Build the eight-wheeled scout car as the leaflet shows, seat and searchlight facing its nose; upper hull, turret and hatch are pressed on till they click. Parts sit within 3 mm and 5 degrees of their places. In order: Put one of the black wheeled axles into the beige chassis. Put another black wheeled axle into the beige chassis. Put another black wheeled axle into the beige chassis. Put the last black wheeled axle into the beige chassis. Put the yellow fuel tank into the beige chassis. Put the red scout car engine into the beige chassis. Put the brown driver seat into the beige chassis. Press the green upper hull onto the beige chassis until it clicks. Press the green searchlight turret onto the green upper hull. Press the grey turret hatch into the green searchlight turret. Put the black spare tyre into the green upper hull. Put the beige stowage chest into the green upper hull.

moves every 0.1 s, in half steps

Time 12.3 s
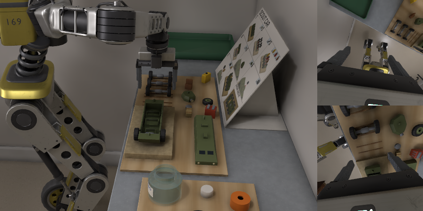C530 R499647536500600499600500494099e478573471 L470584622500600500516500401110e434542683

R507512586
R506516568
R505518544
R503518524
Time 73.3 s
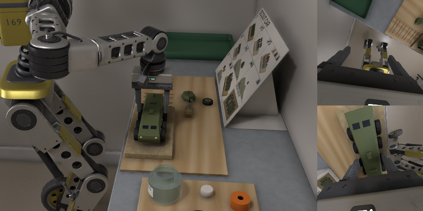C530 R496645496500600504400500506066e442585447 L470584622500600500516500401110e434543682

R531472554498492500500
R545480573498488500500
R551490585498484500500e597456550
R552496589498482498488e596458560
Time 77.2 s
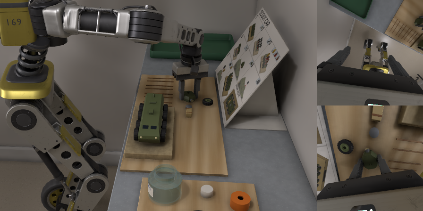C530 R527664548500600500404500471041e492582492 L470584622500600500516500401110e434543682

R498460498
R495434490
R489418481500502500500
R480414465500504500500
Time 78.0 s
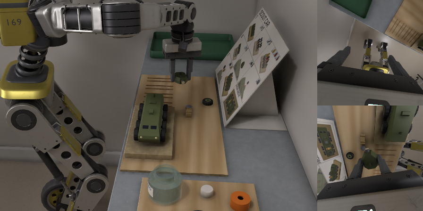C530 R516638529500600501402501482041e478571472 L470584622500600500516500401110e433543683

R448494409500518500500
R448500409498520502500
R448502409498520502500
R450502409500518500500
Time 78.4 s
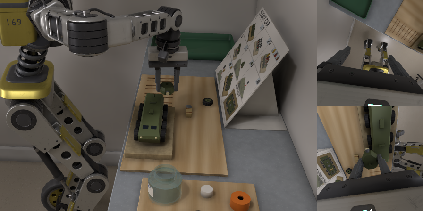C530 R505638510500600500400500496041e461575456 L470584622500600500516500401110e433543682

R450504411500516500500
R457508423498514500500
R464510438498510502500
R477514457
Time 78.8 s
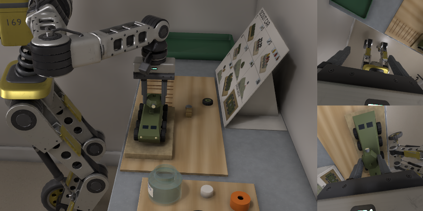C530 R497640494500600500400500505041e443584448 L470584622500600500516500401110e433543682

R486514473500502500500
R493510488
hold
hold
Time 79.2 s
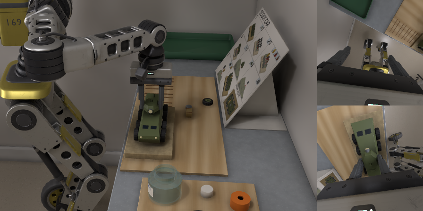C530 R496641492500600500400500506041e439586447 L470584622500600500516500401110e433543682

hold
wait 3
R500506498498502500500
R502510496
R502514498
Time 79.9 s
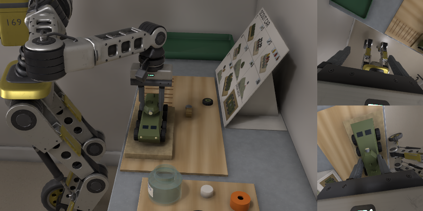C530 R496643491500600499400500506041e439586447 L470584622500600500516500401110e433543682

R500514500
R500512500
R500508500
hold
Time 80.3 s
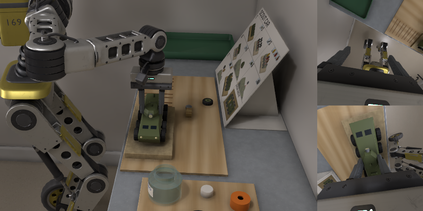C530 R496645491500600500400500506041e439586447 L470584622500600500516500401110e433543682

hold
R500506500
R500510500
R500514498
R500520498
R500524498
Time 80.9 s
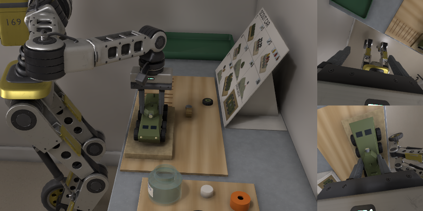C530 R496645491501600500400501506041e439586447 L470584622500600500516500401110e434543682

R500528498
R500528498
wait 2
R500520498
R500512498
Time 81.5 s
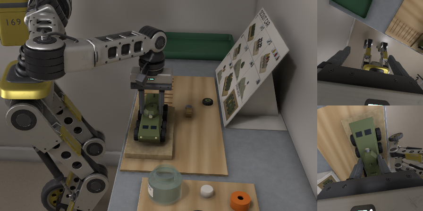C530 R496645491500600500400500506041e440586447 L470584622500600500516500401110e434543683

R500504498
R500498498
hold
hold
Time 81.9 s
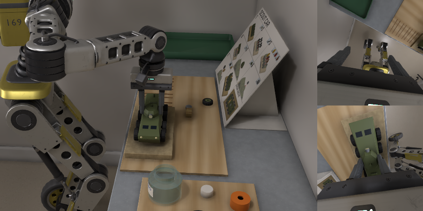C530 R496645491500600500400500506041e439586447 L470584622500600500516500401110e433543682

R500496498498500500510
R500496498498500500509
hold
hold
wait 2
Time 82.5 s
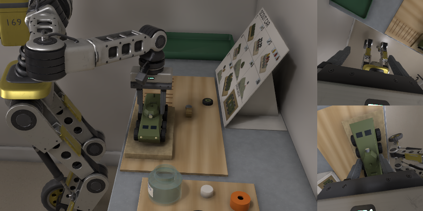C530 R496645491500600499400500506050e439586447 L470584622500600500516500401110e433543682

R500484500
R502468504
R513464517
R526468532
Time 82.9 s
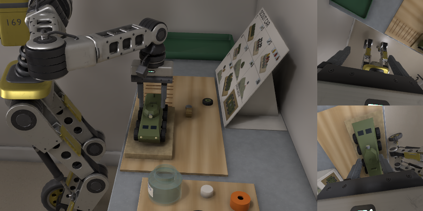C530 R497640493500600499400500506050e441585447 L470584622500600500516500401110e433543682

R544478555e568456524
R559486574502500500500e591450538
R565494584e595450550
R566504588502500500483e596462562
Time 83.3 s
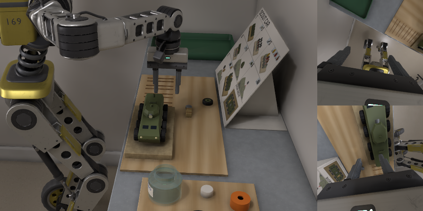C530 R508636507500600499400500506050e459575455 L470584622500600500516500401110e434542683

R566512586
R563526584
R557548573
R546568559
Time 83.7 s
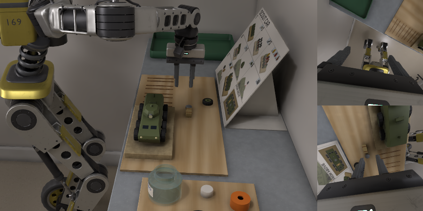C530 R521642525500600500400500506033e477572470 L470584622500600500516500401110e433543682

R530576538
R517574519
R506558508
R502540502
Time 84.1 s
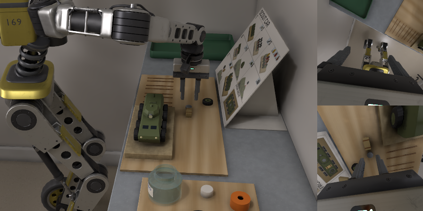C530 R526657531500600500400500507033e484578478 L470584622500600500516500401110e433543682

R500520500
hold
hold
hold
hold
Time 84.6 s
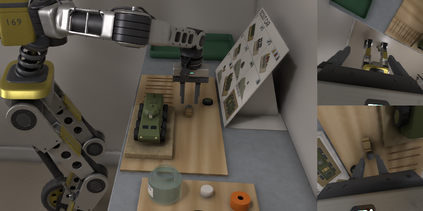C530 R526659531500600500400500507033e484579478 L470584622500600500516500401110e433543682

R500506500
R500514498
R500520498
R500522500
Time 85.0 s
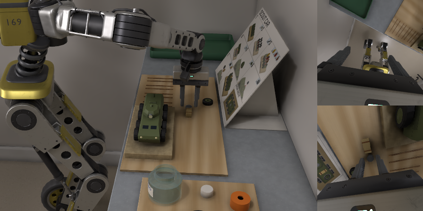C530 R526662531500600500400500506033e484580478 L470584622500600500516500401110e434543683

R500518500
R500512500
hold
hold
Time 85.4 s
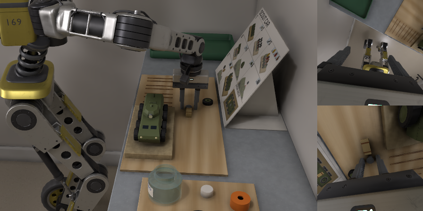C530 R526664531500600500400500506033e485581479 L470584622500600500516500401110e433543683

R500500500500500500467
hold
hold
hold
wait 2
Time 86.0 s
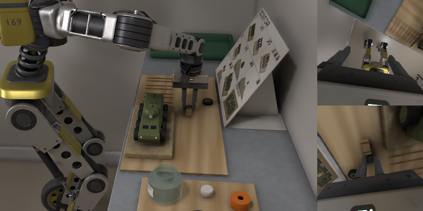C530 R526664531500600500400500506020e485581479 L470584622500600500516500401110e434543682

R500482498e498486498
R500462498e491476491
R496436494e487468487
R489418489
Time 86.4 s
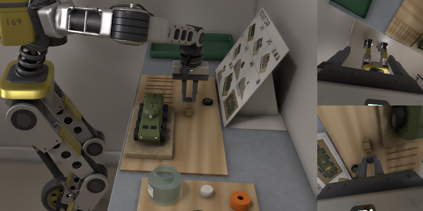C530 R525654530500600500400500506020e483577477 L470584622500600500516500401110e434543683

R483408479
R472412466500500502500
R459428448
R448446435
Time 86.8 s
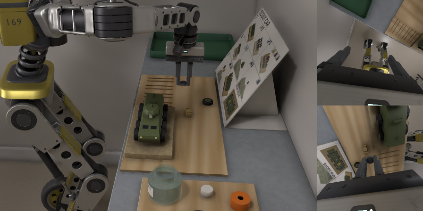C530 R518637521500600500400500506020e474571468 L470584622500600500516500401110e434543683

R441468426
R437486420
R435498418
R439504422
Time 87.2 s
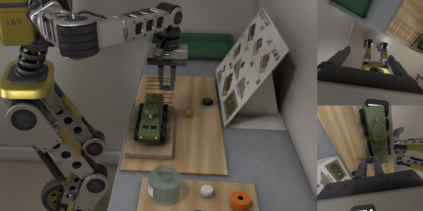C530 R505634504500600501400500506020e456576454 L470584622500600500516500401110e434543683

R448508433
R456512445
R470514462
R481514477
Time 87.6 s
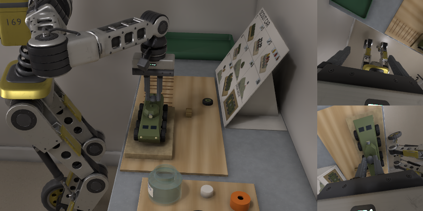C530 R496636493500600500400500506020e442584447 L470584622500600500516500401110e434543683

R491510489
hold
hold
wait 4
R500508502
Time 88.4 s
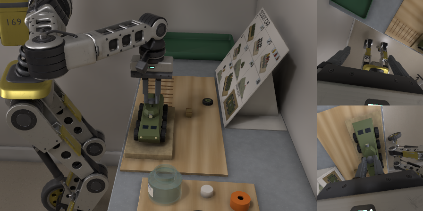C530 R496637492500600500400500506020e440585447 L470584622500600500516500401110e434543683

R502514502500500498500
R502516500
R500512500
hold
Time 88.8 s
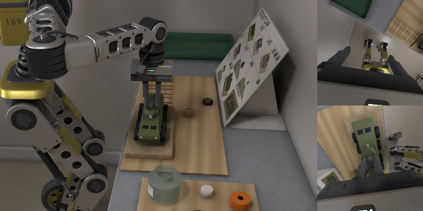C530 R496640493500600500400500506020e440585447 L470584622500600500516500401110e434543683

hold
hold
R500506500
R500510500
R500514500
